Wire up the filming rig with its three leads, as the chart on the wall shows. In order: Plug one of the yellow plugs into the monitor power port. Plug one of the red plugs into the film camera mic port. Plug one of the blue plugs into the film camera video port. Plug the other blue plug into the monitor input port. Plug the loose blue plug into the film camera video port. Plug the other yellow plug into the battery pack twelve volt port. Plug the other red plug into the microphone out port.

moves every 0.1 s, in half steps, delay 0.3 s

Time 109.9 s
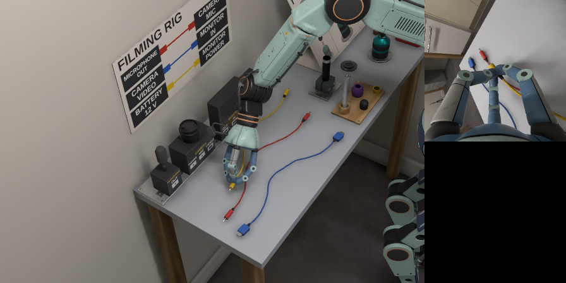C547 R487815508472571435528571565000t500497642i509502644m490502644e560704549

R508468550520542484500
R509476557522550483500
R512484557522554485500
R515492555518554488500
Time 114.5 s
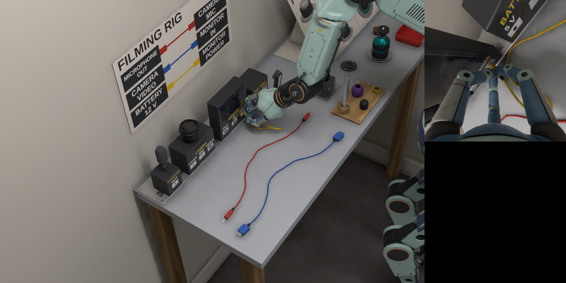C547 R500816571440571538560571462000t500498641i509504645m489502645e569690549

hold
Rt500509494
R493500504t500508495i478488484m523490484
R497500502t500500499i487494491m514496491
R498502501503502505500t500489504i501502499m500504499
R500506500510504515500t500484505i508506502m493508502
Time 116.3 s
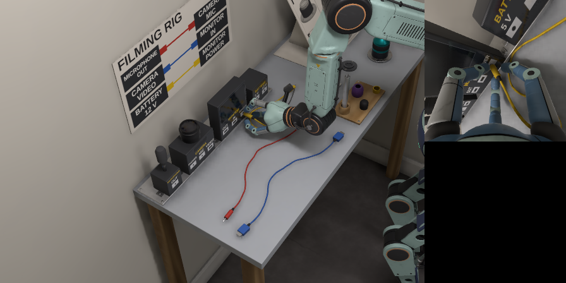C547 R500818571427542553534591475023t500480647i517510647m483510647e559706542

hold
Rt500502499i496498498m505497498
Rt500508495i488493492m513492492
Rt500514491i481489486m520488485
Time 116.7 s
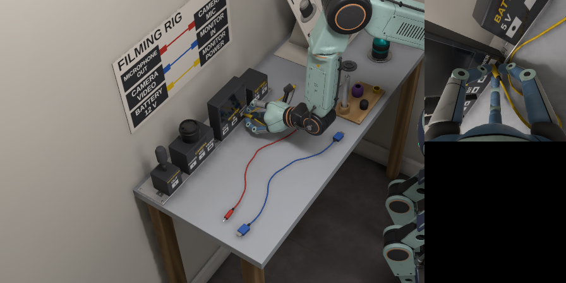C547 R500818571427542553534591475011t500487647i512507647m488507648e559706542

Rt500515491i481490487m520489486
Rt500519488i476487482m525486481
Rt500525483i469484474m531483473
Rt500526483i468483473m533482471
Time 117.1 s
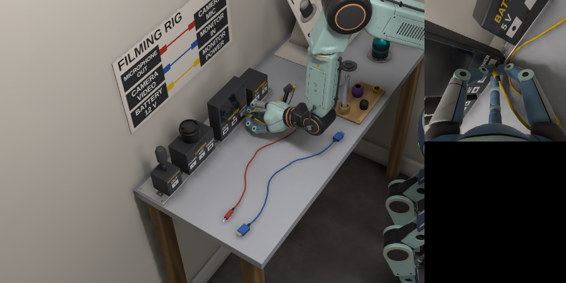C547 R500818571427542553534591475007t500488645i510505645m490505646e559706542

hold
Ri468483472m533482470
R502500499500500500500
R500500500
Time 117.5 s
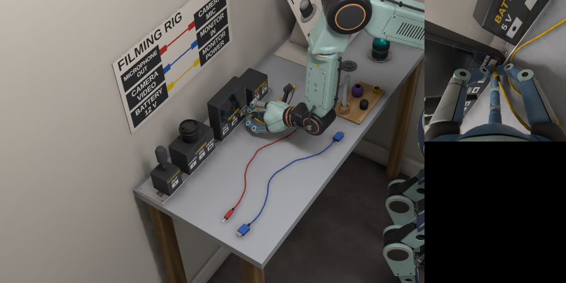C547 R500818571427542554534591475006t500489645i510505645m490505646e559706542

R496502505
R491502508
R486502512
R483502514
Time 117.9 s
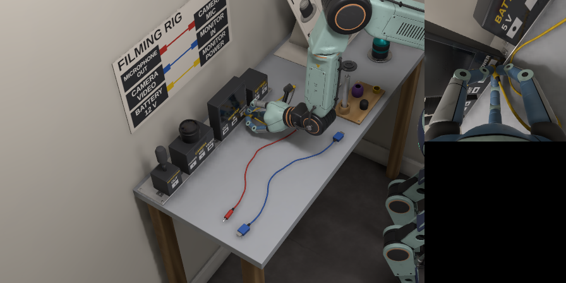C547 R500818571427542554534591475006t500489644i509505645m490506646e559706542

R481500515
R480500516
hold
hold
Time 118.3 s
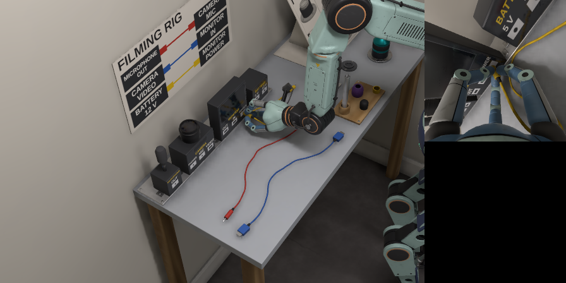C547 R498818572427542553534591475005t500490644i509506645m491507646e559706543

hold
R493502504
R500502500
R502502499
hold
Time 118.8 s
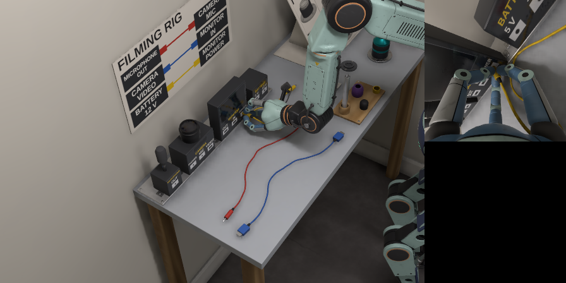C547 R498817572427542553534591475005t500491644i509506645m491507646e559706543

hold
Rt500519488i474486480m526484479
R498502501t500507497i490495495m510494495
Rt500499500i501500500m499500500
Rt500497500i502501500m498502500
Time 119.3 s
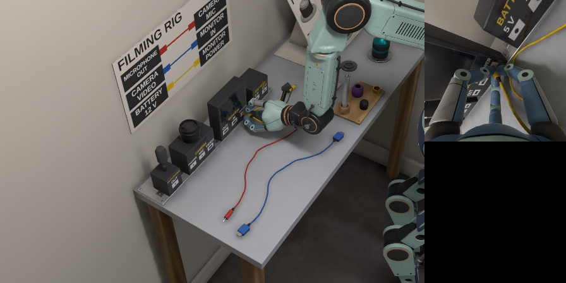C547 R499818572427542554534591475006t500490644i510505645m490506646e559706543

Rt500496499i503502499m496502499
hold
R498500501t500498500i502502500
hold
R500498500499500498500t500498501i502502501m498501501
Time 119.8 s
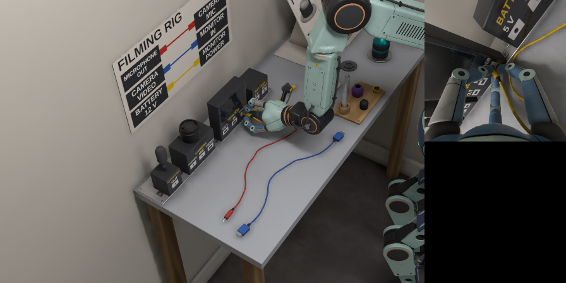C547 R499818572427542554534591475013t500486644i512507645m487508646e559706543

R500490500493498490500t500497502i503502501m498501501
R502484499487496480500t500497502m498501501
R503480498483494475500t500497502
R503478498482494474500
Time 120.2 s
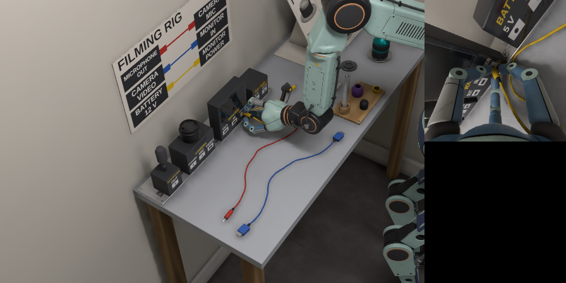C547 R499818572427544553535590474017t500484645i514508645m485509646e560704543

R504480499482494474500t500497501
R505478497483494475500t500497500i501501500m498501500
R513474491489502488500t500498500
R525468483496512501500
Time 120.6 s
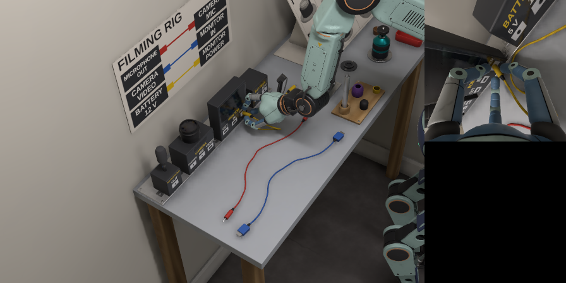C547 R499814571435562544552578466022t500481647i516510646m484510646e568691547

R532468476500530507500i501500501
R535474474501546509500
R538482474501552509500
R539488476503554508500
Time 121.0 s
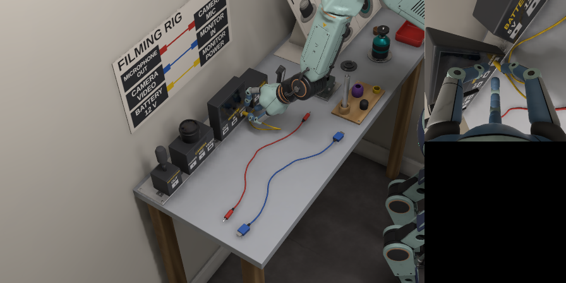C547 R504808569441569542555573458025t500479647i517510646m482510646e574684544

R539492479504554507500
R539494479503556505500
R535498481499556503500
R535502484498554501500
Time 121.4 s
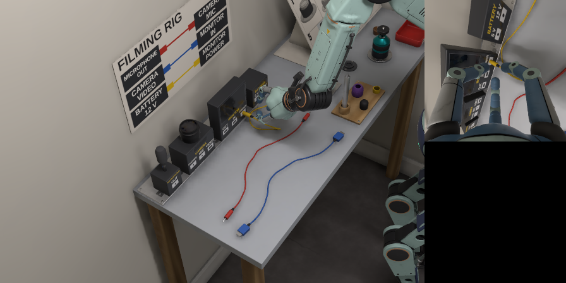C547 R512804564457565563530576442026t500479647i518510647m482511646e574685534

R533504488497554499500
R531506489494554499500
R529508493493554497500
R527508496493554497500
